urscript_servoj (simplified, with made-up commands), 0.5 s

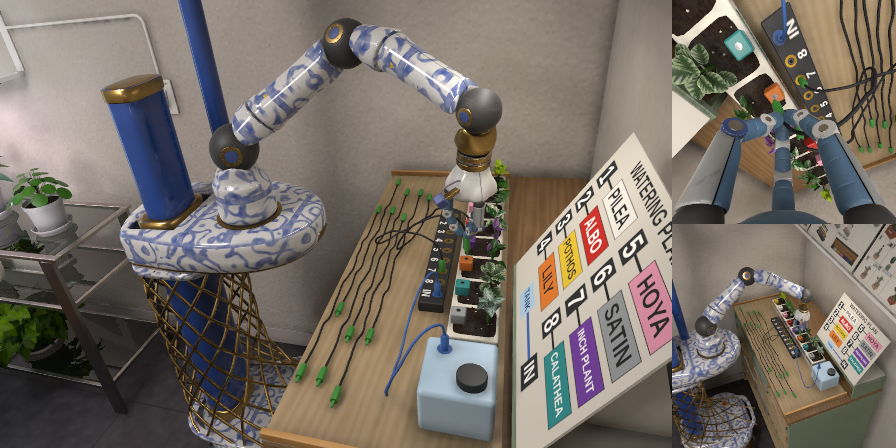R joints -20 50 -52 80 43 76 -155, 575 -69 151, -7 12 -99, -47 87 14, 1, tips 0 -9 145, 8 3 149, -7 2 149. Torso joints 582. Base. Camera 622 -910 661, -31 81 -50, 95 29 -11
servoj([-0.3473, 0.8786, -0.9038, 1.3956, 0.7590, 1.3332, -2.7134])
rq_move(253)
set_thumb([0.000, -0.009, 0.145])
set_index([0.008, 0.003, 0.149])
set_middle([-0.007, 0.002, 0.149])
set_torso([0.582])
set_base([0.000, 0.000, 0.0000])

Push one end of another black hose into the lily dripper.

servoj([-0.3458, 0.8794, -0.8983, 1.4152, 0.7613, 1.3145, -2.7249])
rq_move(255)
set_thumb([0.000, -0.006, 0.144])
set_index([-0.005, -0.002, 0.142])
set_middle([0.005, -0.003, 0.142])
